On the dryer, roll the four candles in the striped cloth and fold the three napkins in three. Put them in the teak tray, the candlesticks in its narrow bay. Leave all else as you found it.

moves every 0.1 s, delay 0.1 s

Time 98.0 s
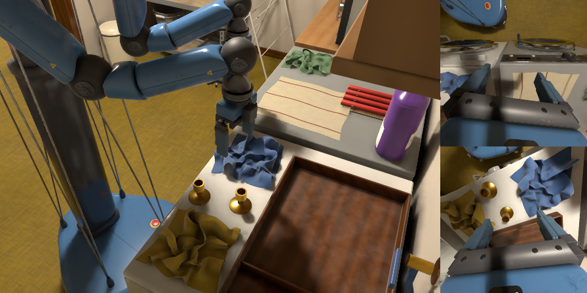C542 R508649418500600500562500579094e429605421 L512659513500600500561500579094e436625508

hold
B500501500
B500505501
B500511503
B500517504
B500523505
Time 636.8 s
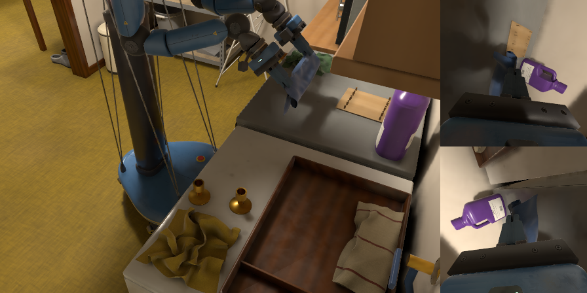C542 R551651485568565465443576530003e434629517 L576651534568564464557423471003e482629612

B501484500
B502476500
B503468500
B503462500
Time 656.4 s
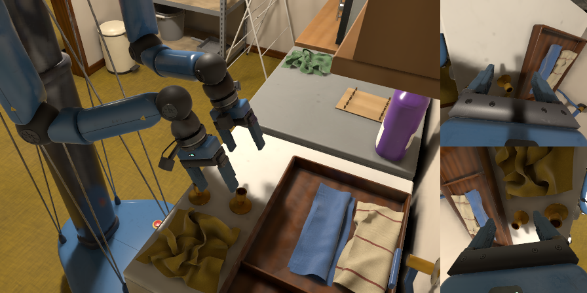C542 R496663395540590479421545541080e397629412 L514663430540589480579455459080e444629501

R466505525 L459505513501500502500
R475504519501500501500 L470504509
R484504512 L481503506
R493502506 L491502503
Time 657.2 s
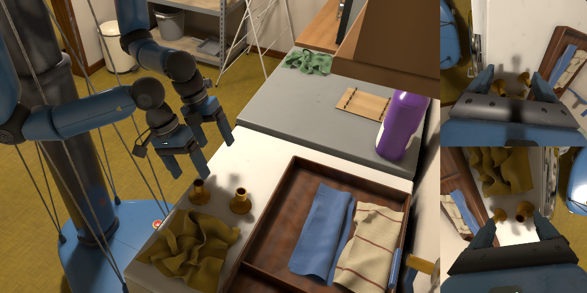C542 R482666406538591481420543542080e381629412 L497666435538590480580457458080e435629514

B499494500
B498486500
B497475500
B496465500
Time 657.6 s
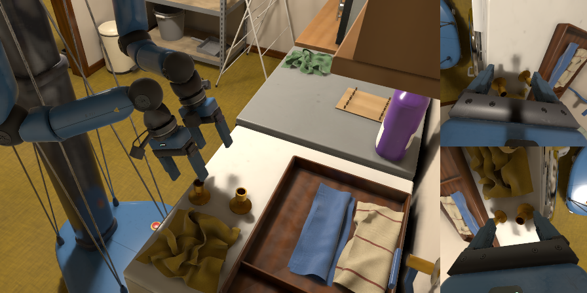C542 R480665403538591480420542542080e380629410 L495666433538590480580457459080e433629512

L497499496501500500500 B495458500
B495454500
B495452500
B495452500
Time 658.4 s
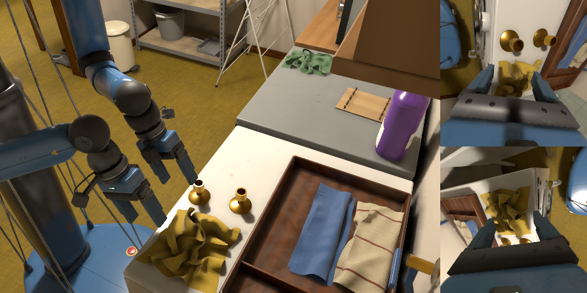C542 R458666370538591481420542542080e359629378 L473665400538591481581458458080e412629480

B498483500
hold
hold
hold
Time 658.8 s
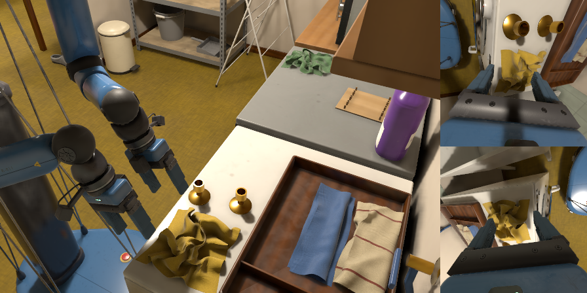C542 R454666365538591481420543542080e354629372 L469665395538591481580458458080e407629473

hold
hold
hold
R497504499 L498504499 B500500500
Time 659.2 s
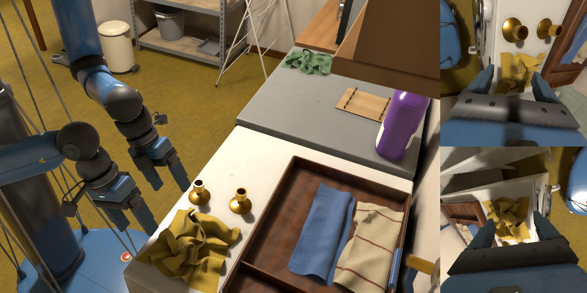C542 R455665366538591481420542542080e354629372 L470665396538591481581458458080e408629474

R497510502 L498510501
R496516504 L499516502
R495520505 L499519503
R494522503 L497522502
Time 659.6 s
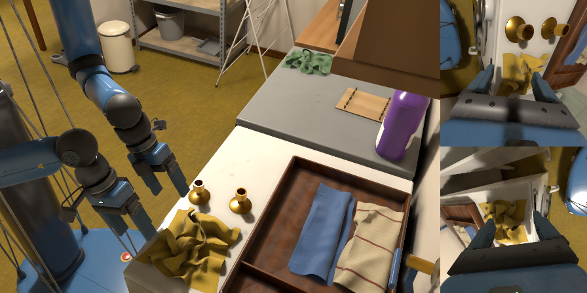C542 R453671367538591481420542542080e352629372 L470671396538591481581458459080e407629475

R494523502 L496523500
R494524501 L497523499
R496524502 L499523500
R498523502 L500524501
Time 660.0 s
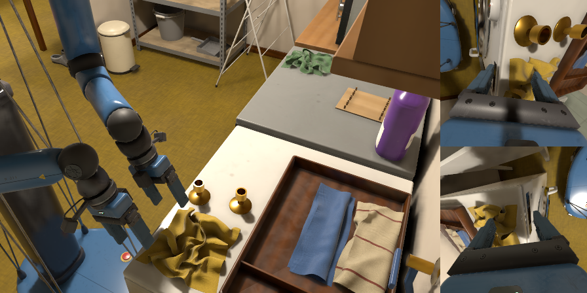C542 R451681368538591481420542542080e349628372 L468681396538591481581458458080e406629477

R499523501 L500524501
R500521500 L500521501
R500518500 L499518500
R500513500 L499513499
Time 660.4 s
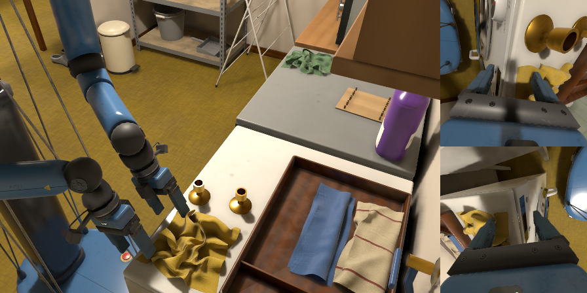C542 R451691368538591481420543542080e349628371 L468691397538591481581458458080e406629477

R500509500 L500508499
L500504500
hold
L500501501
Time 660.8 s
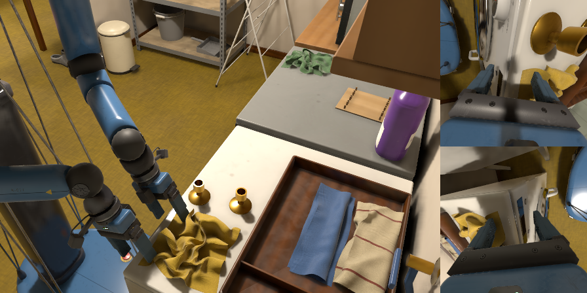C542 R451694368538590481420543542080e350628371 L468694396538590481580457459080e407629476

R499501500
hold
R498501501 L498501502
R496501502 L496501503
R494501503 L493501504
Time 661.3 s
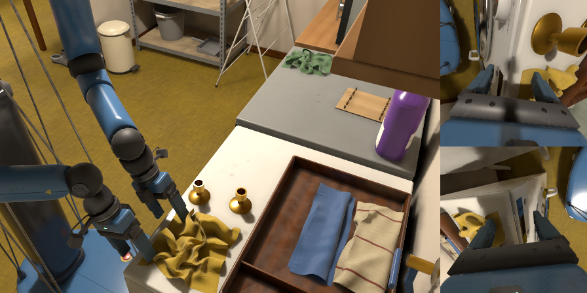C542 R450694368539590481420543542081e349628371 L468694397538590480580457459080e406629477

R493501503 L491501505
R492501504 L490501506
R491501504 L489501506
R491501504 L489501506
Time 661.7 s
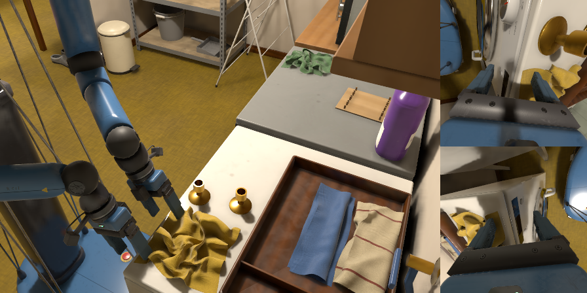C542 R447694370539590481420543542081e347628371 L464694399538590480580457459080e405628479

R491501504 L490501506
R492501504 L490501505
R493501503 L491501505
R495501502 L493501504
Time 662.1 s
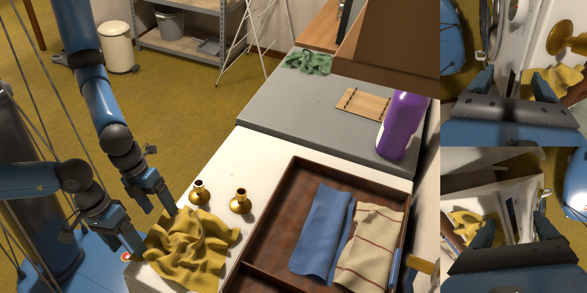C542 R444694372539590480420543542081e344627370 L460694401538590480580457459080e404628483

R496501502 L496501503
L498501502
hold
hold
hold
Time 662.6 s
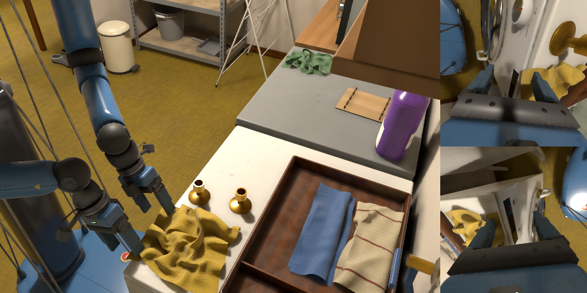C542 R443694372538590480420543542080e343627369 L459694401538590480580457459080e404627485

R499499500
R500496499
R502495498
R503496498
R505497498
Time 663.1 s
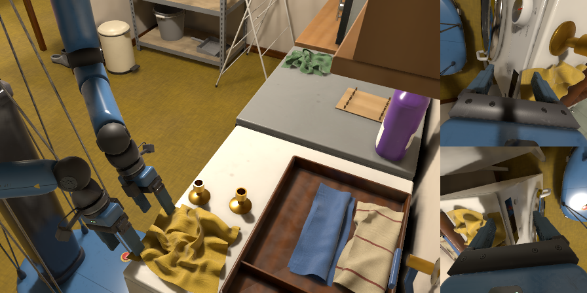C542 R443693372538590481420543542080e343627369 L459694401538590480580457459080e404627485

R507499497
R505503497
R502505499
R500505500
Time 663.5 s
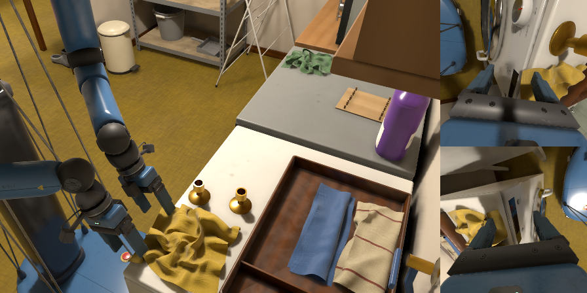C542 R446693371538591481420542542080e345628370 L459694401538590480580457459080e404627485

R500504500
hold
hold
hold
R498502500
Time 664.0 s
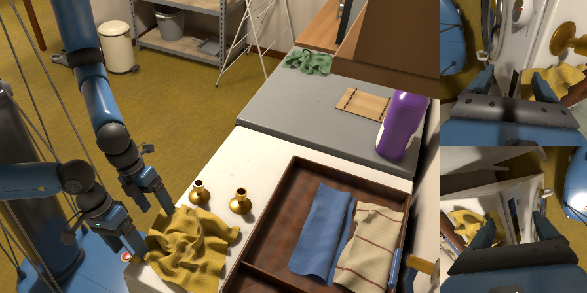C542 R446694371538590480420543542080e345628370 L458694402538590480580457459080e404627485

R497502501
R496502502
R495502502
R494502502
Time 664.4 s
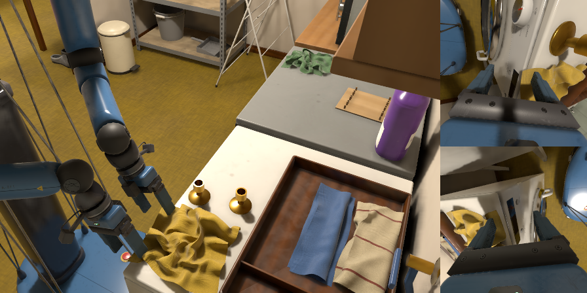C542 R445694371539590480420543541081e345627370 L458694401538590480580457459080e404627485

R495502502
R496502502
hold
R498502501
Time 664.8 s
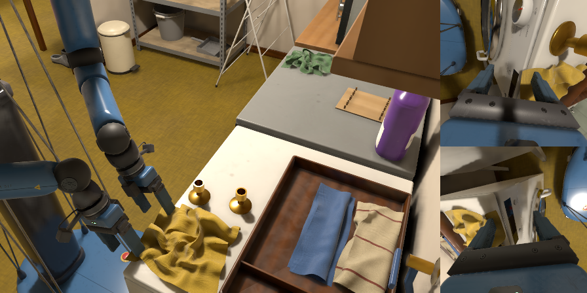C542 R443694372539590480420543542081e343627369 L458694401538590480580457459080e404627485

hold
hold
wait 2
R498502500
R497502501
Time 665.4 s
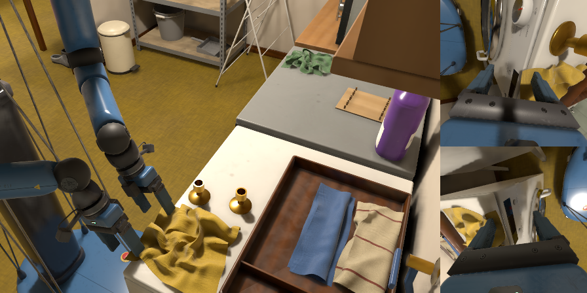C542 R443694372539590480420543542081e343627369 L458694401538590480580457459080e404627485

R496503502
R495504502
R495504502
R495505501
